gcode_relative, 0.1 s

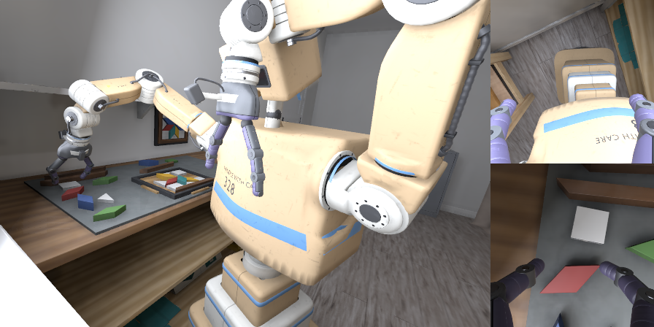R 448 -520 850, 17 -38 -91, -91 -41 0, 64, tips 0 -40 146, 0 40 147. L 228 96 1032, 0 0 -100, -1 -100 0, 126, tips 0 75 146, 0 -74 147. Base. Camera 449 401 1145, -62 -75 -24, -78 61 11

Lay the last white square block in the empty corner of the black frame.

T1 G91 G1 X0.5 Y-18.0 Z-4.9 A-1.0 B-0.3 C-2.4 S64.2
